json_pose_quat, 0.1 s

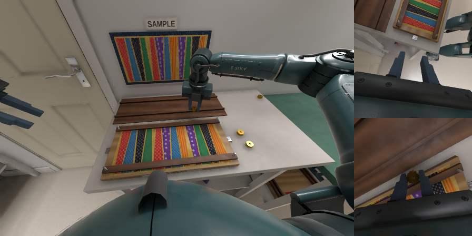R 504 -145 72, 10 -2 -99, -32 -95 -1, 26. L 385 342 193, 3 -57 -82, -100 -6 0, 35. Base. Head -8 45. Camera 110 -11 414, 70 -10 -71, -14 -99 0
{"right": {"position": [0.504, -0.145, 0.072], "rotation": [0.002, 0.985, -0.163, 0.050], "gripper": 0.026}, "left": {"position": [0.385, 0.342, 0.193], "rotation": [0.206, 0.695, -0.654, 0.218], "gripper": 0.035}, "base": [0.000, 0.000, 0.000], "head": [-0.140, 0.784]}

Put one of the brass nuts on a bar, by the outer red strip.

{"right": {"position": [0.496, -0.079, 0.072], "rotation": [-0.012, 0.996, -0.064, 0.056], "gripper": 0.021}}
